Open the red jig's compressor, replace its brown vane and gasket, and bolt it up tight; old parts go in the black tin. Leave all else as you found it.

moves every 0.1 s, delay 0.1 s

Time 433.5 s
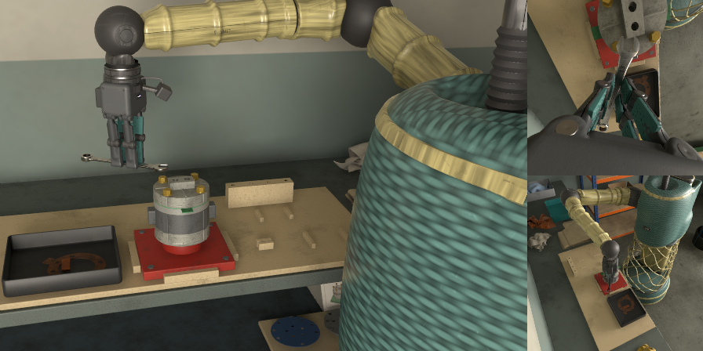C523 R436615529501600500485500401014e549554574

R493514495500486501500
R498512499500496501500
R500507500
R500502500
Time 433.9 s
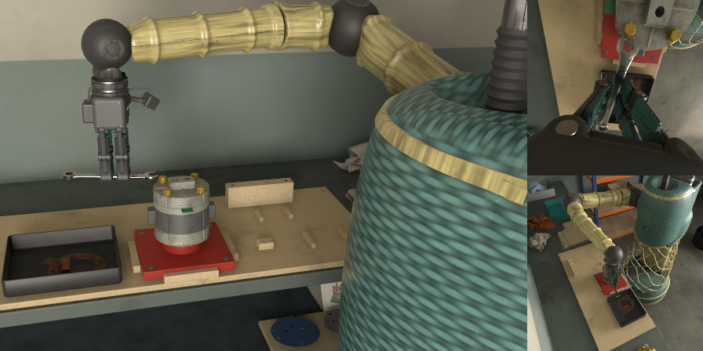C523 R433621526501600500512500401014e544558573

R500500499
hold
hold
R502500499
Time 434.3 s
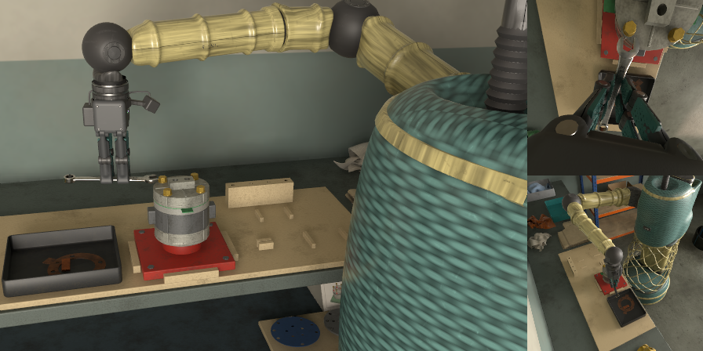C523 R433622526501600500512500401014e544559573

R504501499500501500500
R504500500
R504499501
R502499502
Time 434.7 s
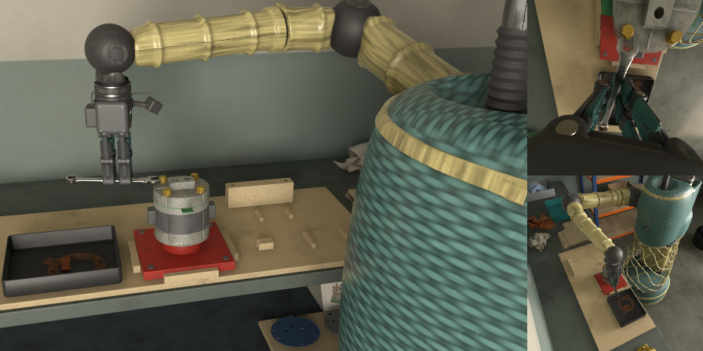C523 R434622526500600500511500401014e545559573

R501500502500501500500
R501500503500504500500
R501500505500507500500
R501499505500508500500
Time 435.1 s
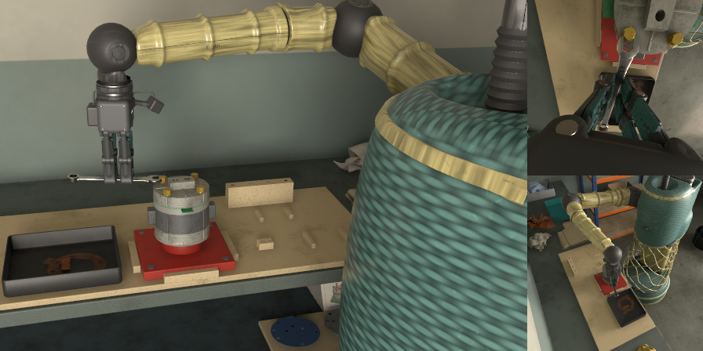C523 R434622527500600500508500400014e546559574

R502499505500508500500
R503500504500507499500
R503500504500506499500
R503499502501504500500
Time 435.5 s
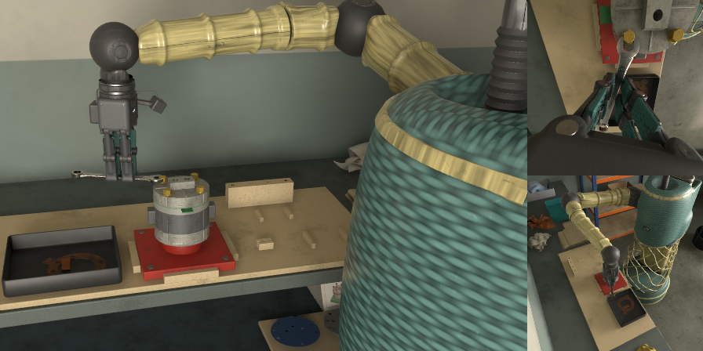C523 R435622529501600500496500400014e547558574

R504499500
R504499500
R504500500
hold
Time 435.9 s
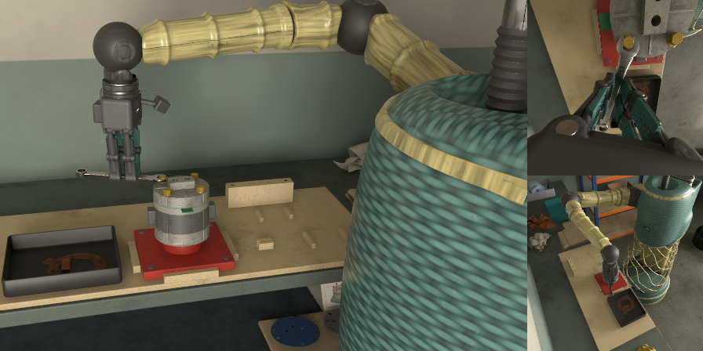C523 R436622530500600501493501400014e549557575

hold
R501499503499507500500
R501499508499514500500
R502499510500517500500
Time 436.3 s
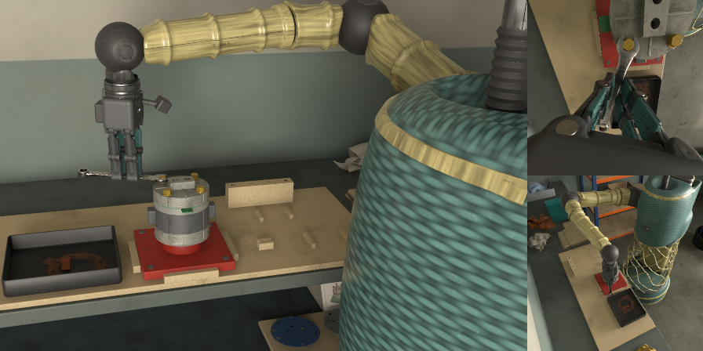C523 R437622531500600500490500401014e550557575

R503499512501520500500
R504499513501521500500
R505500513501521499500
R506500513501521499500
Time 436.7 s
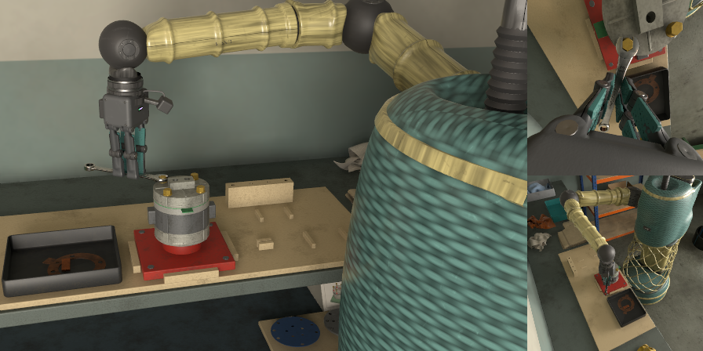C523 R437622534500600499468499405014e552557576

R507500513501521499500
R508500513501521499500
R508500512501520499500
R507499509501514499500
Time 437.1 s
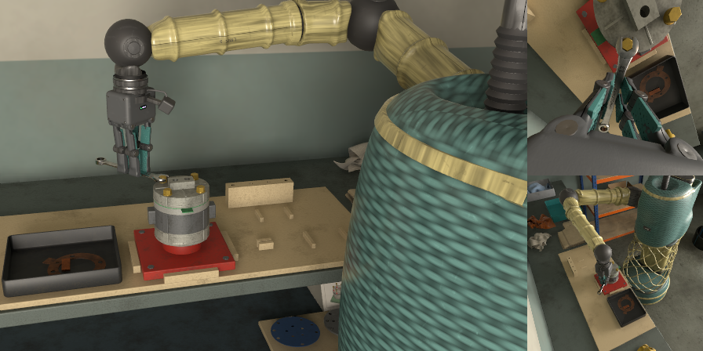C523 R439622538500600499446499416014e555556577

hold
hold
R501500502501499499500
R498500500501493499500
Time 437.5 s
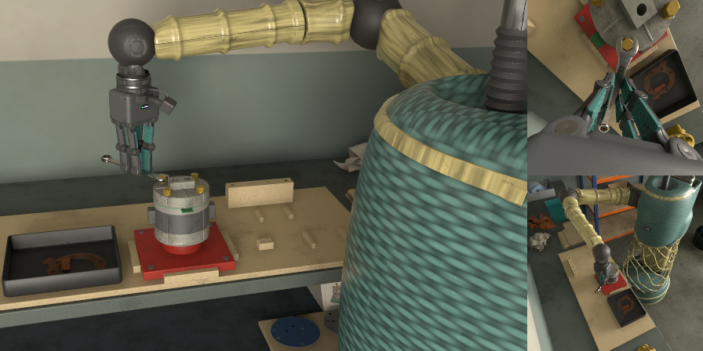C523 R440622539499600499440499420014e556555577

R496500501501493499500
R493499503
R491499505e492503498
R490498506e492503498
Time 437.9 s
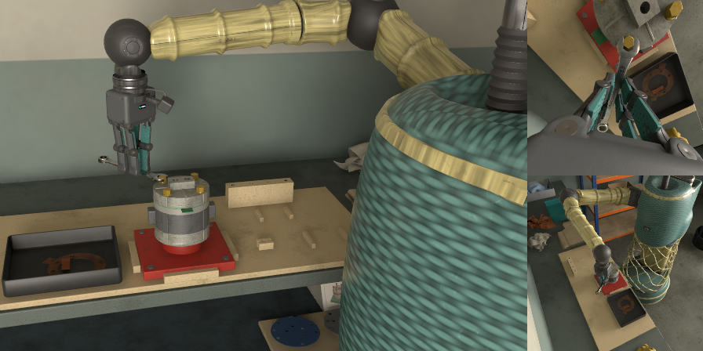C523 R438622539500600499445499416014e553555576

R491492505e494499497
R495486503501500500500
R503484498501506500500
R512485496501514500500
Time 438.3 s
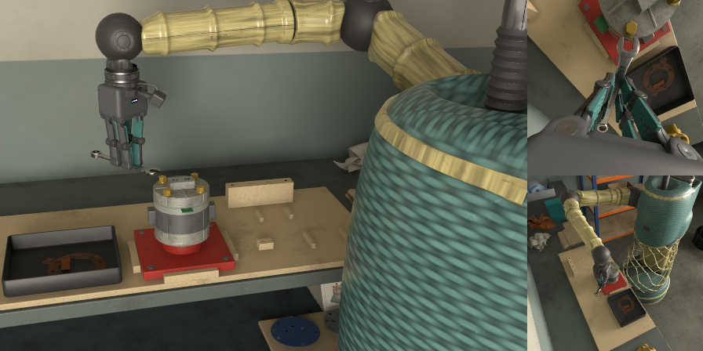C523 R435619541501600499445500416014e551555575

R524492494500527500500
R534497491499539500500
R539499489499544500500
R540499488499545500500
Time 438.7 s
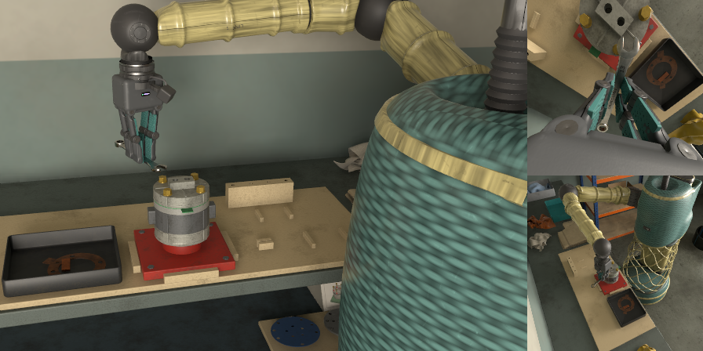C523 R444615539500600500417500444014e559549577

R540500488499545500500
R540500489499545500500
R540499489499546499500
R540499488499546499500e533486500
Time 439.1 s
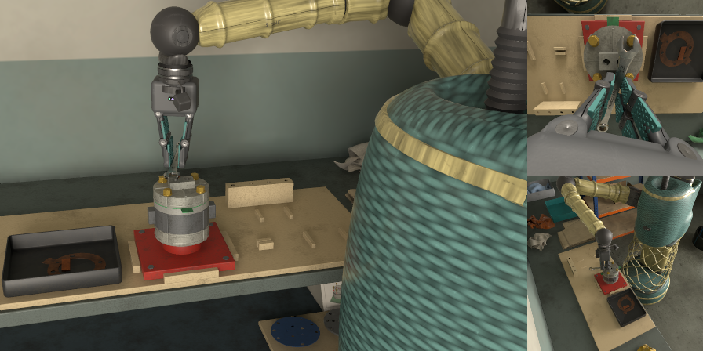C523 R462615534499600500400499509014e574542578

R539500488499545500500e534489500
R540501489499545500500
R540499489499545499500
R538500489499544499500
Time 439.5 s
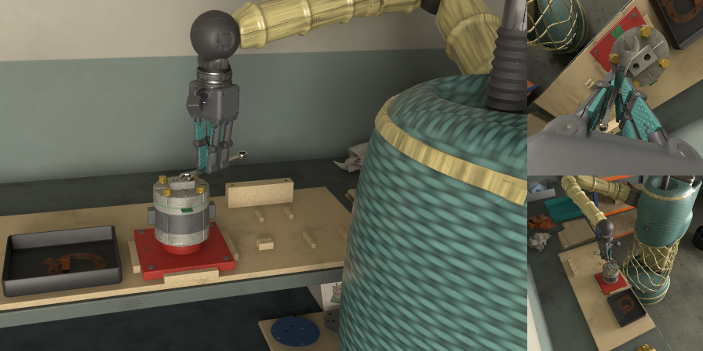C523 R480615530499600500429499571014e589536578

R529507491499535500500
R520513494499523500500
R510515498499511499500
R502512499
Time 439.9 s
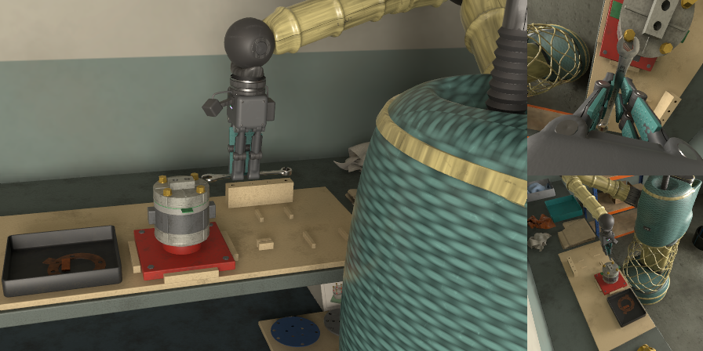C523 R493618527499600500475500597014e600532577

R499507499
hold
hold
hold
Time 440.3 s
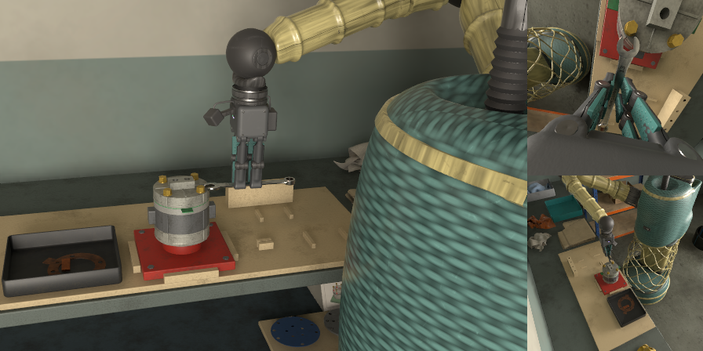C523 R494622527500600499477500597014e600533578

hold
R498500500
R497500500
R496500500
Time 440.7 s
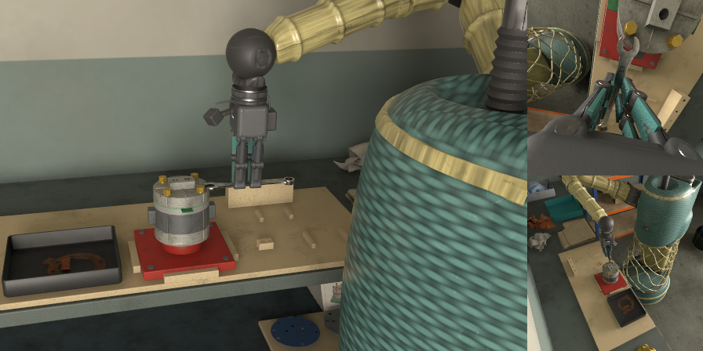C523 R493622527500600499477500597014e600533578

R496499500
R497499499
hold
R499500498
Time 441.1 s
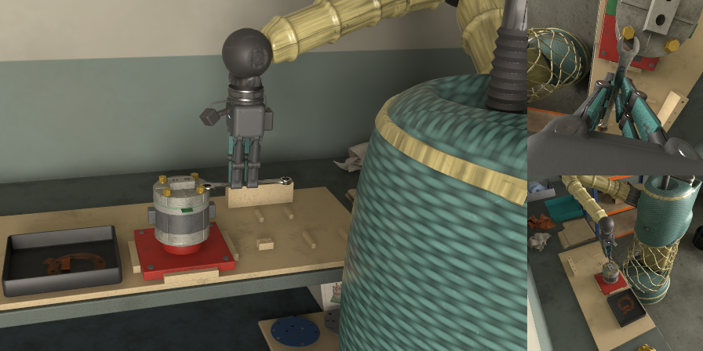C523 R492622527500600499477500597014e598533577

R500500497500502500500
R500499495500505500500
R500499494500507500500
R499499493500508500500
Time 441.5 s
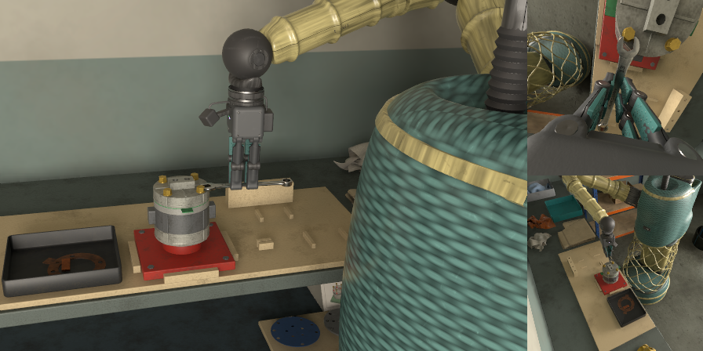C523 R492622525500600500482500598014e597532577

R498500493500508500500
R498500494499507500500e496500500
R497499496499504500500e497502501
R497499498
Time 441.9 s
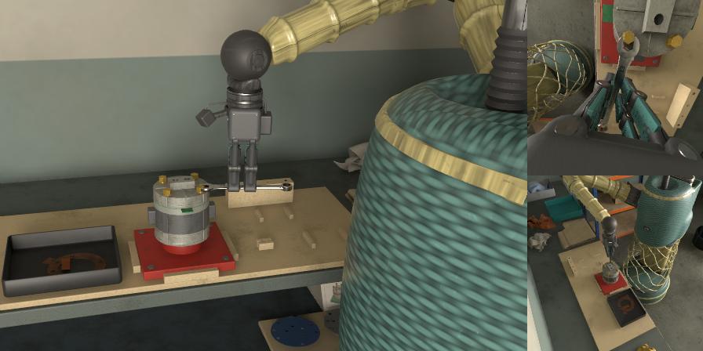C523 R491622523500600500494500600014e595531576

R496500498
R495500498
hold
hold
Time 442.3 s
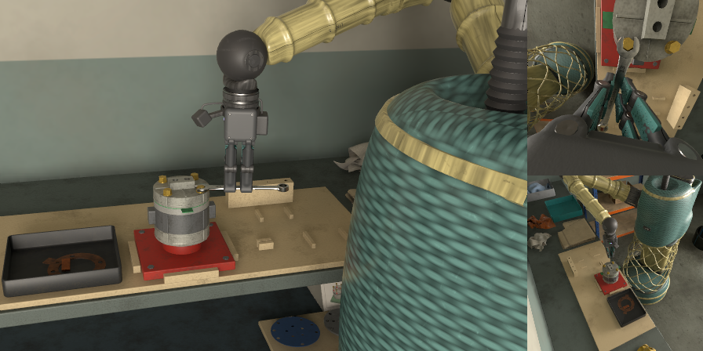C523 R490622522500600500494500600014e594531576

R500499495500508500500
R500499490500516500500
R499499488500519500500
R498499488499519500500
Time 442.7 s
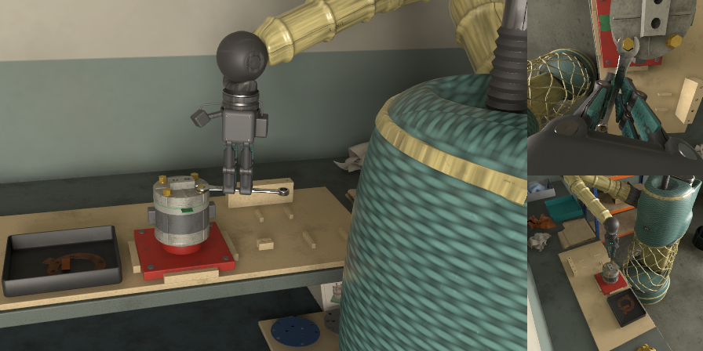C523 R490622520500600501510499600014e592528575

R497499489499519500500
R496499489499519500500
R495500488499520501500
R494500489499520501500
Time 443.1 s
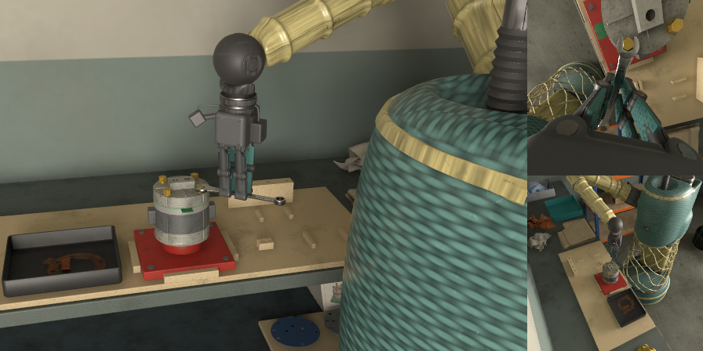C523 R489622515500600501537499593014e588523571

R493500489499520501500e490493495
R492499490499520500500e490493495
R492499490498520500500
R491500491499519501500
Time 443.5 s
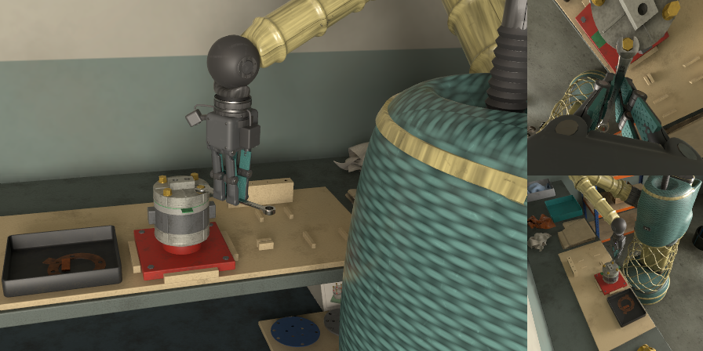C523 R487622511500600501562499579014e584519568

R493500494499513501500
hold
R498499499
hold
R497499499499503501500
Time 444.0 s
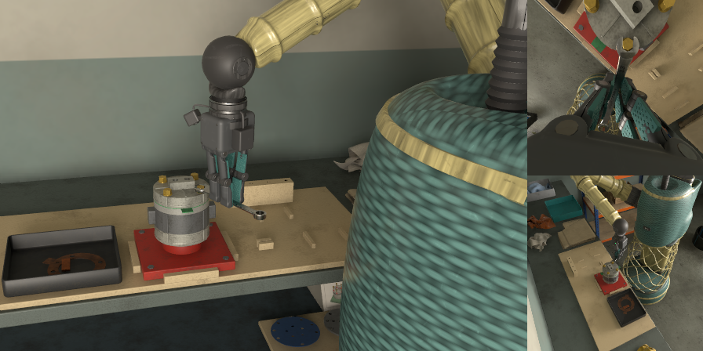C523 R485622509500600501572499570014e581516565

R494499496499510501500
R490499493499517501500
R488499493499520501500
R487499493499521501500
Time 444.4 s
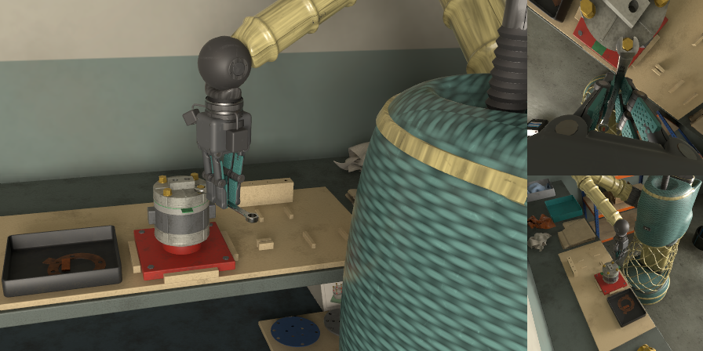C523 R483622507501600501581499558014e578514564

R486500494500521501500
R485500495500522501500
R485499496499522502500
R485499497499521502500
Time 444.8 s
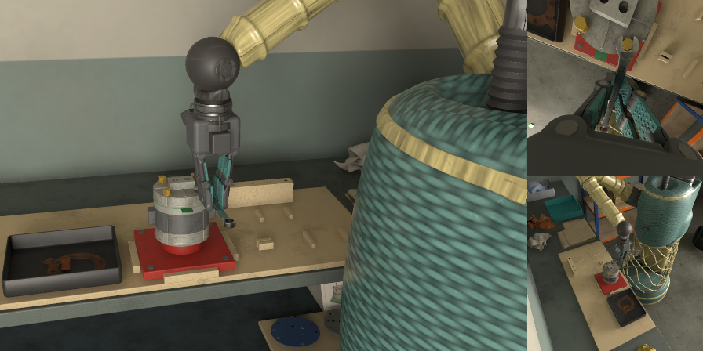C523 R479622505501600501595499533014e573510558

R484500498500522502500
R483500499500522502500
R483500500500522502500
R484500501500521502500
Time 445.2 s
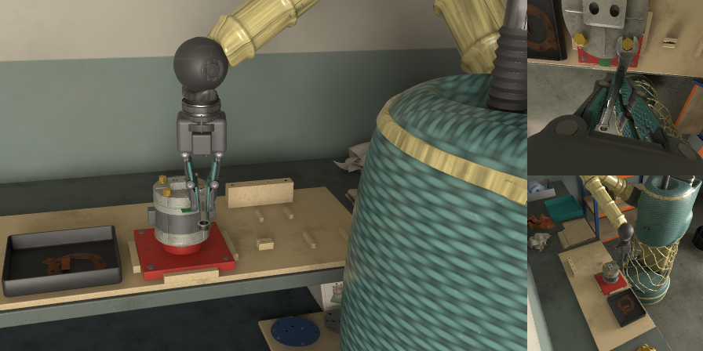C523 R475622503501600501600498505014e568506553

R487500502500515502500
hold
hold
R489500503500511502500
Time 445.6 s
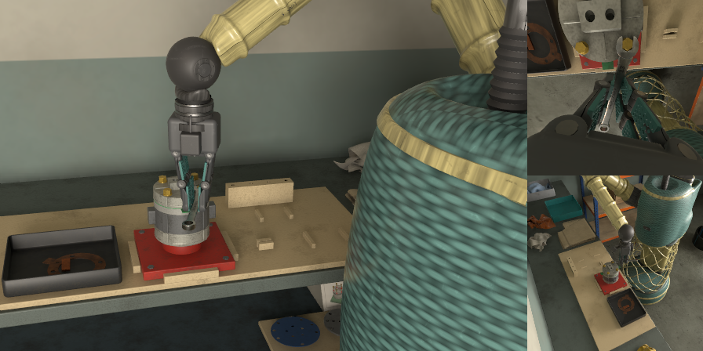C523 R472622503502600501600498492014e565504551

R485500504500517502500
R487499504500514502500
R491499503
hold
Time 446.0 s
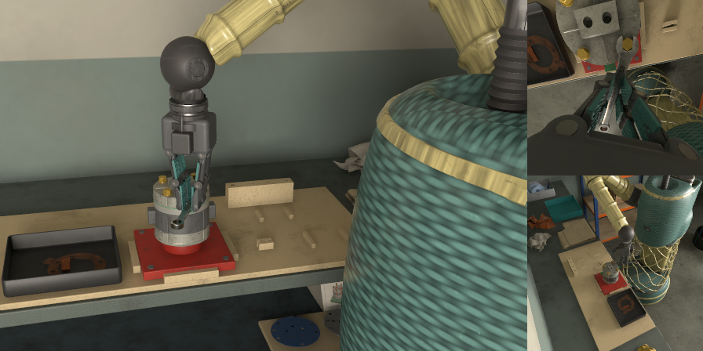C523 R470622503502600500598498480014e563503549

hold
R497499502500499502500e504502503
R501499500500493502500e506503505
R502500497501493502500
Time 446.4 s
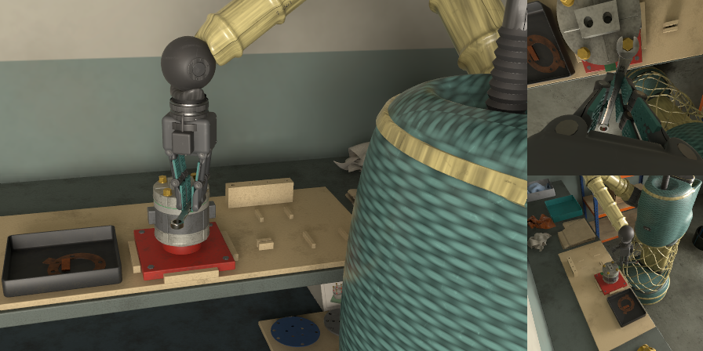C523 R470622503501600500598499482014e564503549

R501500493
R500499489
R500498488
R500492491
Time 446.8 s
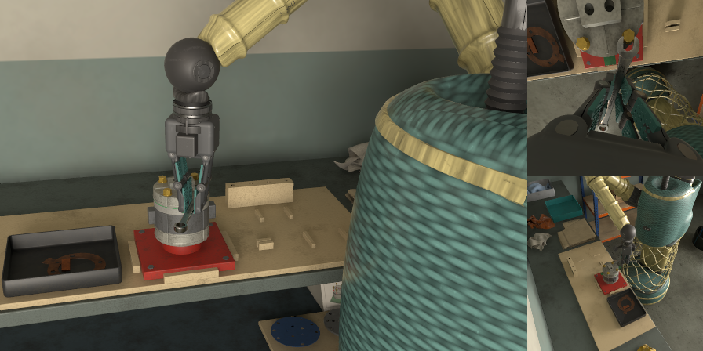C523 R471622500500600501599500486014e564502548

R500486494499498500500
R501485498499493500500
R502488501500486500500
R504493503500474500500
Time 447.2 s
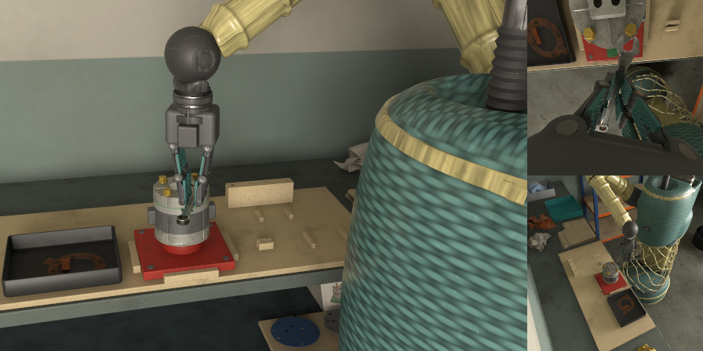C523 R472616498500600500600500494014e566501548

R505497504500464500500e508521522
R504500504501460500500e506524524
R504502504501461500500
R503507502500470500500
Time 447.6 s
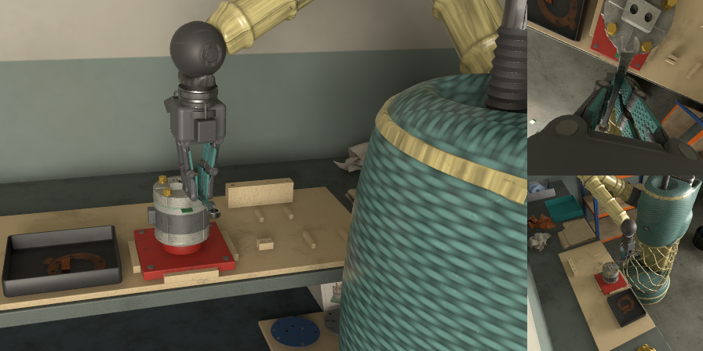C523 R474615500500600501589500547014e569509556

R503512501500480500500
R502515502500489500500
R501513501
R500507500
